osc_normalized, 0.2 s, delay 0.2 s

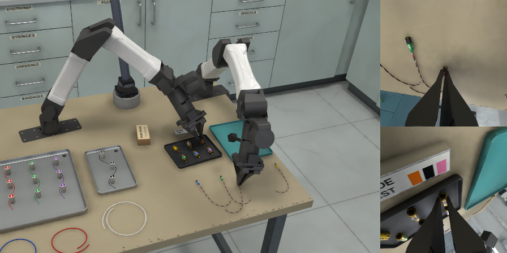R 323 129 22, 53 34 -78, -3 92 39, 10. L 556 139 17, 32 -25 -91, 39 91 -12, 5. Camera 1390 -555 991, -69 42 -59, 47 88 7

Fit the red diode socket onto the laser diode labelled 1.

[0.009, 0.015, 0.209, 0.016, -0.009, 0.000, 0.85, 0.026, -0.033, 0.271, -0.089, -0.187, -0.007, 1.00]
